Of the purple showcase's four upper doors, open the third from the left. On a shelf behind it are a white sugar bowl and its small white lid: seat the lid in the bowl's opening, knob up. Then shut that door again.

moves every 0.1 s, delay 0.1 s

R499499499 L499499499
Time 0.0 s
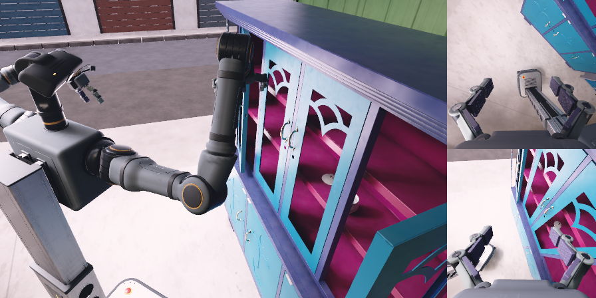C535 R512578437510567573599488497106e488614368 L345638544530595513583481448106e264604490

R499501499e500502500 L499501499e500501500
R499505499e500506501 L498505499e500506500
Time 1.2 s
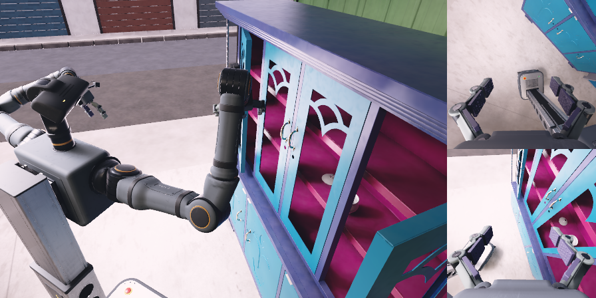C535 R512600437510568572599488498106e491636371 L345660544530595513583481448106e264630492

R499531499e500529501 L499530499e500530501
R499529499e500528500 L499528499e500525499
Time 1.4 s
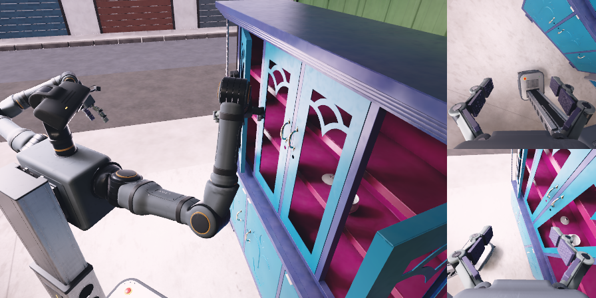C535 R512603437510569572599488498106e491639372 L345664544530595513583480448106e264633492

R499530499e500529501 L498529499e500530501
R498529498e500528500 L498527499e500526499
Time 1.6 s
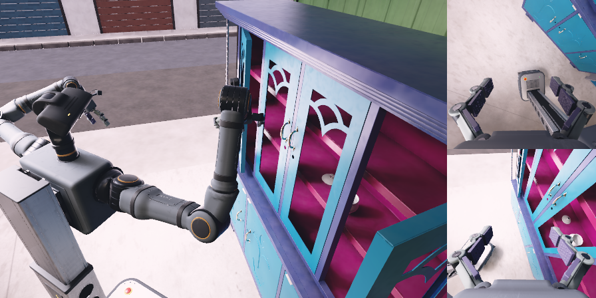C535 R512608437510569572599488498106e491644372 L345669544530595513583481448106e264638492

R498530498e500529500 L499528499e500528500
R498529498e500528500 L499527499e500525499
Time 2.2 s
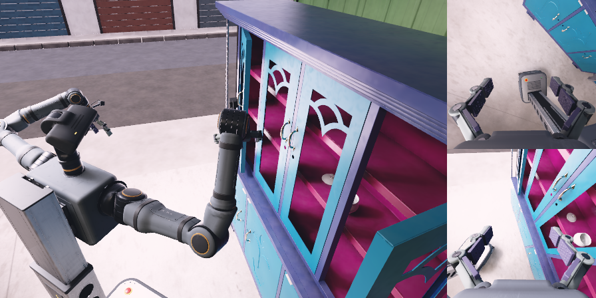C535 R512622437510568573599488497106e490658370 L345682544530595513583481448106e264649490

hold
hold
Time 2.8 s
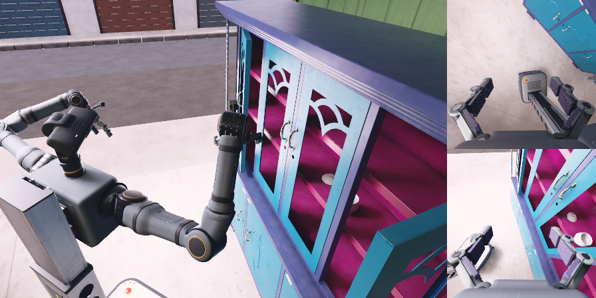C535 R512623437510568573599488497106e488659368 L345683544530595513583481448106e265649490

R505515500492489493460
R509526502486483489460
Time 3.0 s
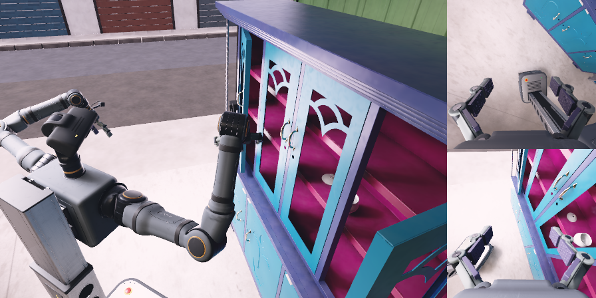C535 R512624437509569572599486500105e488659367 L345683544530595513583481448106e265649490

R512532503483480486460
R515537505481479483460
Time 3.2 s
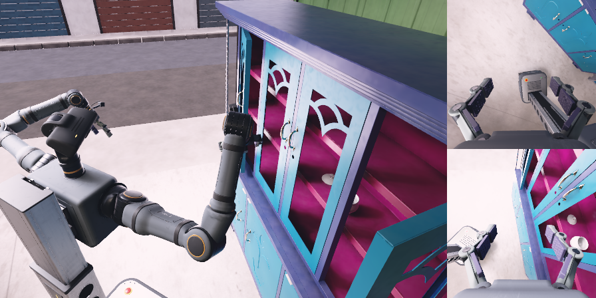C535 R514629438507574567597480512087e488658367 L345683544530595513583481448106e264649490

R517538506481479482460
R519539509481479480464
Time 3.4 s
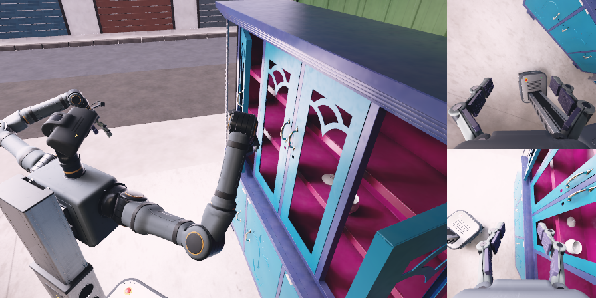C535 R517635439507580559592472527059e487656366 L345683544530595513583481448106e264649490

R522540510482479479500e511513516
R524538513483480477500e514520521
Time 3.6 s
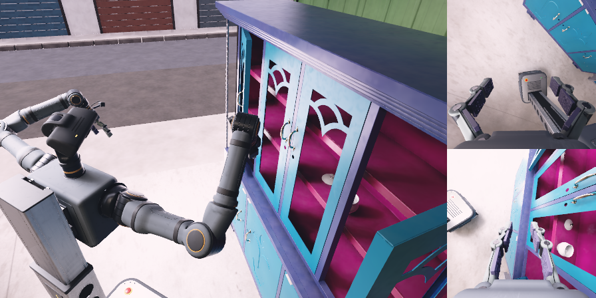C535 R520642441509586551584466542030e488656367 L345683544530595513583481448106e264649490

R526535516484481476500e514521521
R528532520485482474500e507510512
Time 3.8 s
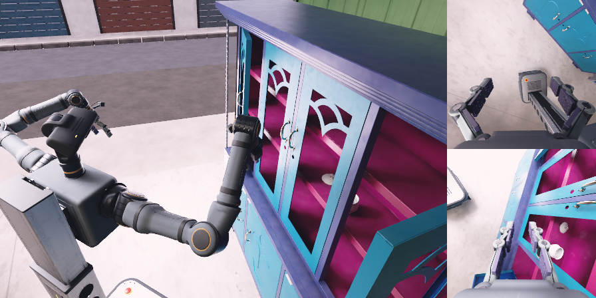C535 R524649443515588544573460555030e490659371 L345683544530595513583481448106e265649489

R528528521486483474500e502502503
R526522521488485475500e510522520
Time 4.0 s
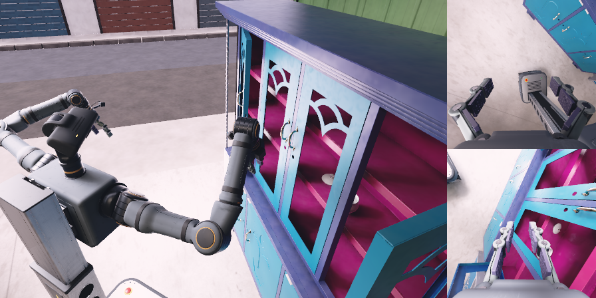C535 R529655447524589538561456566030e492662373 L345683544530595513583481448106e265649490

R523515521491487478500e514533532
R520510523493488479500e515539539
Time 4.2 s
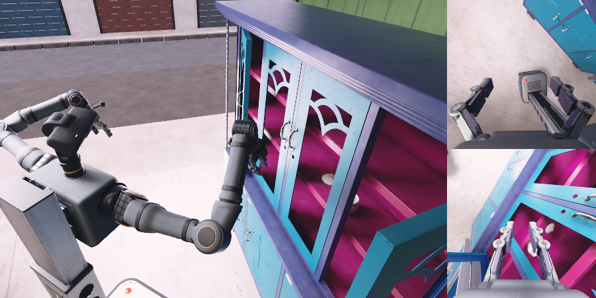C535 R534659450533588534547453574030e492663374 L344683544530595513583481448106e265649490

R523509527492489477500e511537541
R525508532490488474500e508540546
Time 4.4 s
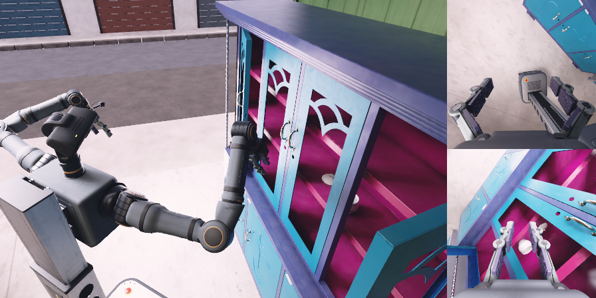C535 R539661456543584533533451581030e496673384 L345683544530595513583481448106e265649490

R526503537489488471500e505544559
R525499541487488470500
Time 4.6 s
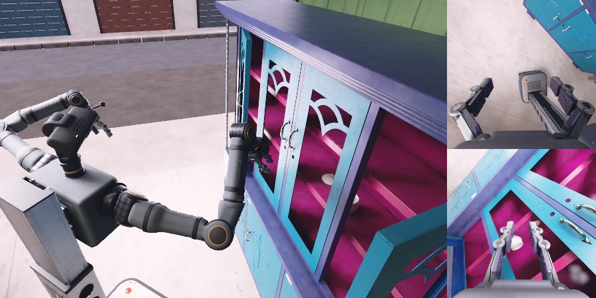C535 R542663460551580532523452585030e496676388 L345683544530595513583481448106e265649489

R522494543485490469500 L499500499
R519490543482493470500
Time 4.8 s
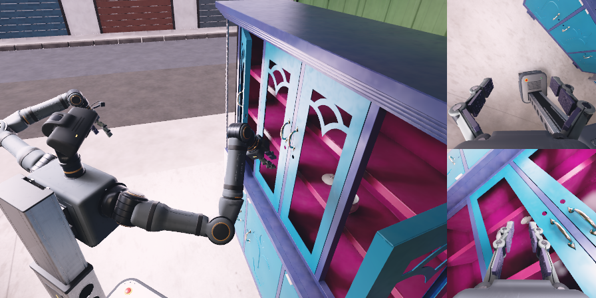C535 R547663467561573531508456589030e497683399 L345683544530595513583481448106e264649490

R515486543481497471500
R512483542480500473500
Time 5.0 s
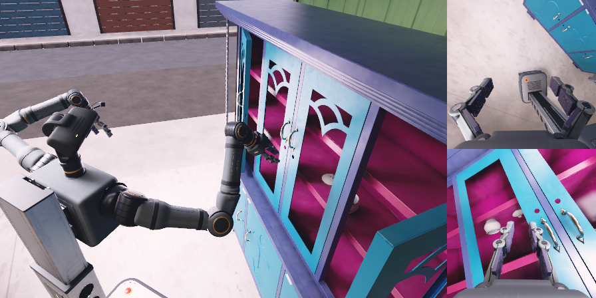C535 R550661474572564527497465594030e495690412 L345683544530595513583481448106e265649489

R509481540480504474500
R507481537480506476500
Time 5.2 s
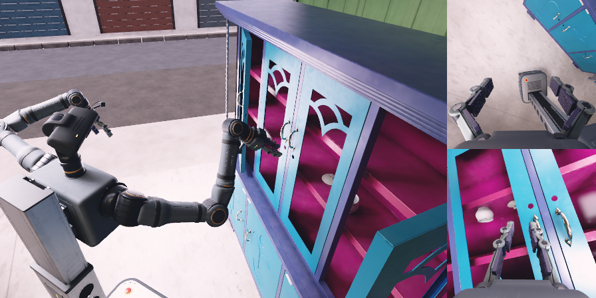C535 R553658484583553518492480598030e487696434 L345683544530595513583481448106e265648489

R505482531483507479500
R504483526486507482500
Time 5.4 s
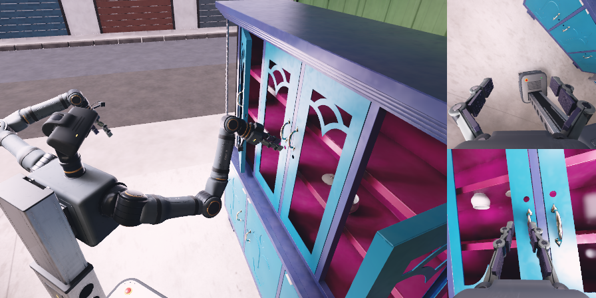C535 R554656488588546511493489599030e483697439 L345683544530595513583481448106e265649489

R503488516491505488500
R502492508496503493500
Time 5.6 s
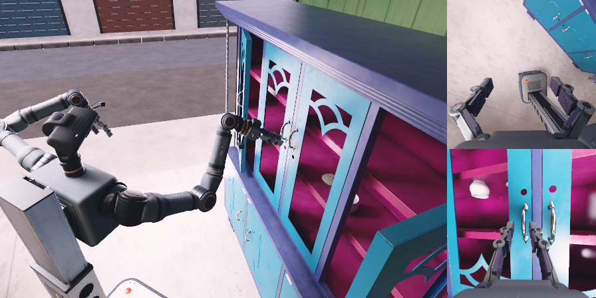C535 R555653493593536503497499600030e476697449 L345683545530595513583481448106e264649489

R500496501
hold
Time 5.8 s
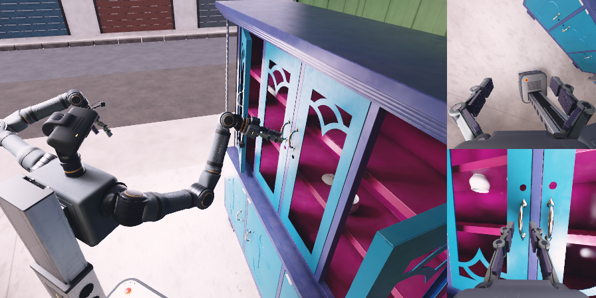C535 R555653494594535502498501600030e475697450 L345683545530595513583481448106e264649489

hold
hold
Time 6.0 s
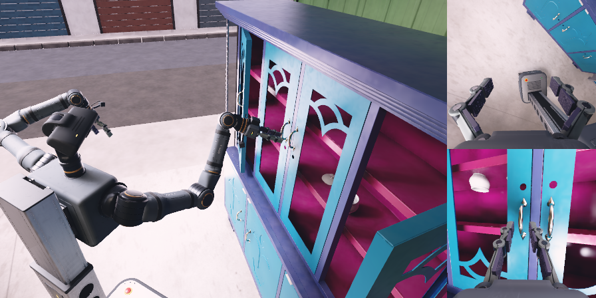C535 R555653494594534502498500600030e475697450 L345683544530595513583481448106e264649489

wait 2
R500498498
hold
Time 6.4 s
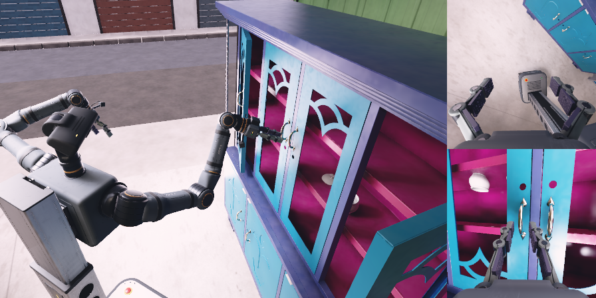C535 R555653494594534502498500600030e475697450 L345683544530595513583481448106e264649489

hold
R500499498
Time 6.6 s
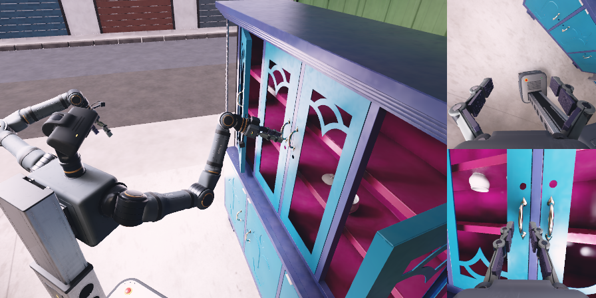C535 R555652494594534502498500600030e475697450 L345683544530595513583481448106e265649489

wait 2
R505501498
R511503498
R521507497
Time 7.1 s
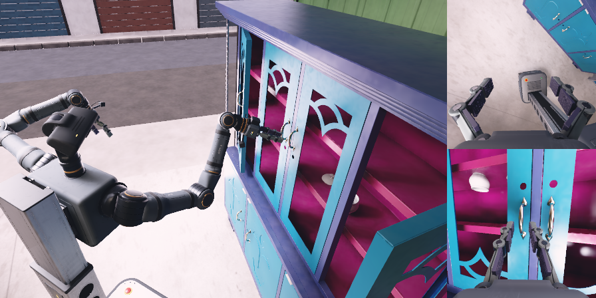C535 R555652494594534502498500600030e475697450 L345683544530595513583481448106e265649489

R527509497
R526509498
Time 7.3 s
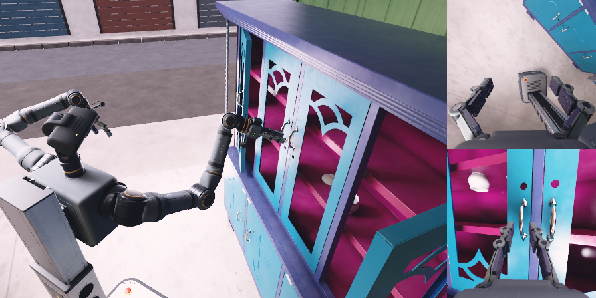C535 R558653494594534502498500600030e476696449 L345683544530595513583480448106e264649489

R521506498
R511503499
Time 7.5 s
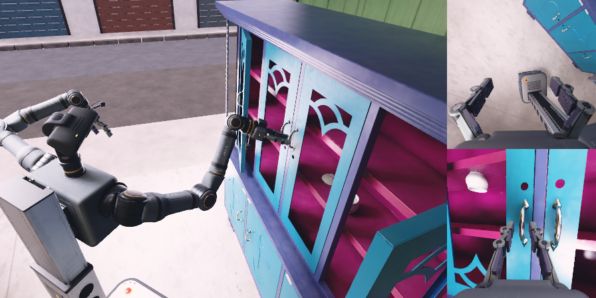C535 R563655494594534502498500600030e478696447 L345683544530595513583480448106e264649489

hold
hold
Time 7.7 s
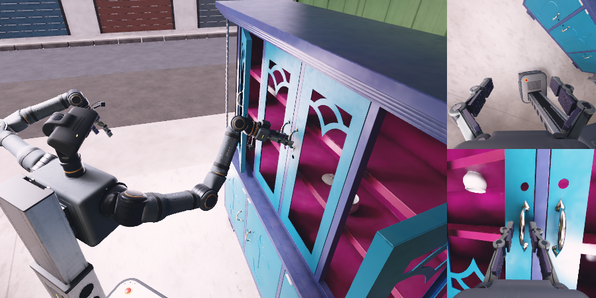C535 R566656494594534502498500600030e479695447 L345683544530595513583481448106e264649489

R499499499500500500479
hold
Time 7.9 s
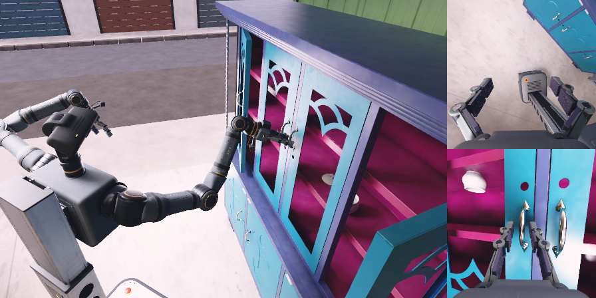C535 R566656494594534502498500600030e479695447 L345683544530595513583481448106e264649489

hold
hold
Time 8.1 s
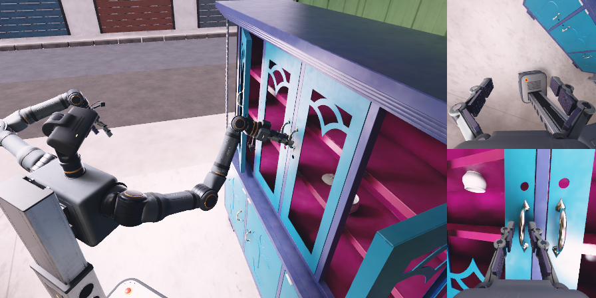C535 R566656494594534502498500600018e479695447 L345683544530595513583481448106e264649489

R500499498
R500499498500500500497
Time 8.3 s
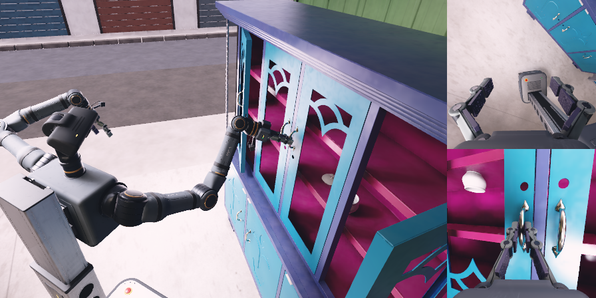C535 R566656494594534502498500600011e479695447 L345683544530595513583481448106e264649489

hold
R500499498500500500497
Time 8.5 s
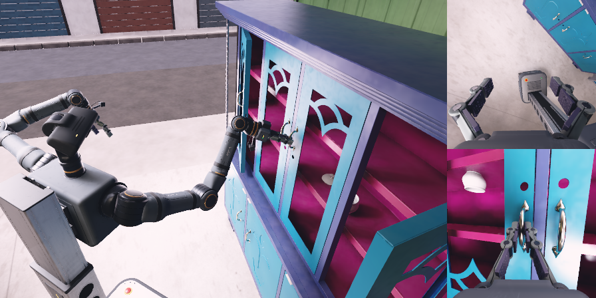C535 R566656494594534502498500600011e479695447 L345683544530595513583481448106e264649489

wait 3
R497499496
R492499494
R485499490
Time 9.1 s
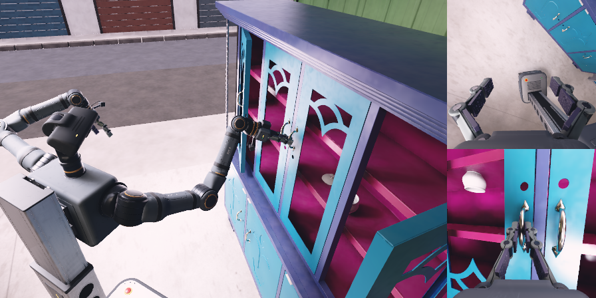C535 R566656494594534502498500600011e479695447 L345683545530595513583481448106e264649489

R479499485500501500500
R472499480500503500500
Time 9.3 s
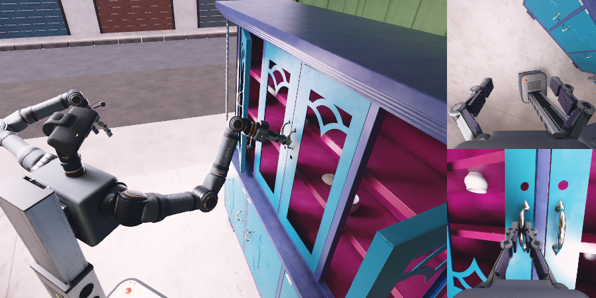C535 R563656492594534502497500600011e479696446 L345683545530595512583481448106e265649489

R467499476500505500500
R465499472500507500500
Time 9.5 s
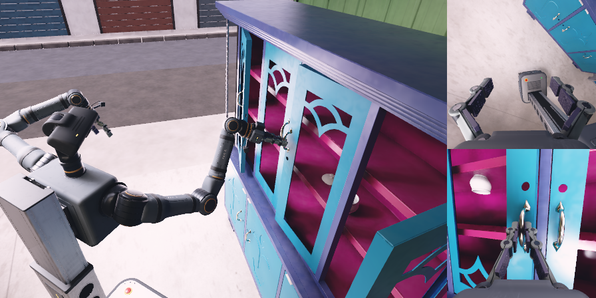C535 R558656489594534501498500600011e479699445 L345683545530595512583480448106e264649489

R466499470500508500500
R470499472500509500500
